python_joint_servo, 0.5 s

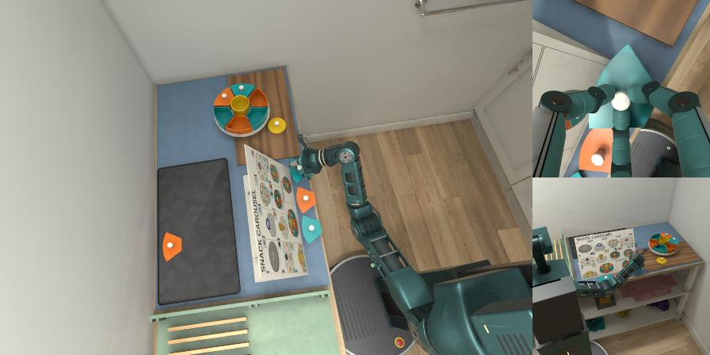R joints 84 55 76 53 -93 124, 264 -585 67, 29 -25 -92, -93 14 -33, 15, tips 0 -16 152, 14 8 152, -14 8 151. Torso joints 501. Base. Camera 425 -155 1117, -2 -37 -93, -97 21 -6
arm.servo_j([1.474, 0.966, 1.325, 0.920, -1.629, 2.166])
arm.gripper.move(0.015)
arm.move_thumb(0.000, -0.016, 0.152)
arm.move_index(0.014, 0.008, 0.152)
arm.move_middle(-0.014, 0.008, 0.151)
torso.move(0.501)
base.move(0.000, 0.000, 0.000)

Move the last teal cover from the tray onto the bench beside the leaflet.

arm.servo_j([1.487, 0.927, 1.301, 0.924, -1.590, 2.098])
arm.gripper.move(0.000)
arm.move_thumb(0.000, -0.008, 0.148)
arm.move_index(0.005, 0.004, 0.148)
arm.move_middle(-0.005, 0.001, 0.146)
